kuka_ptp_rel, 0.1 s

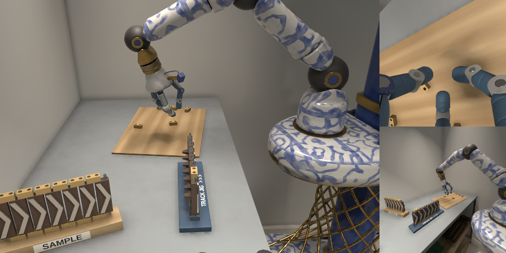R joints 18 41 6 77 -13 83 -24, 498 -155 954, -38 -7 -92, 89 24 -39, 27, tips 0 -22 147, 19 10 147, -19 11 147. Torso joints 518. Base. Camera 678 843 1375, -21 -88 -43, -97 24 -1

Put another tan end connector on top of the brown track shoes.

PTP_REL {A1 1.60, A2 2.93, A3 -1.27, A4 -3.55, A5 0.52, A6 1.29, A7 0.62}
GRIP(27.3)
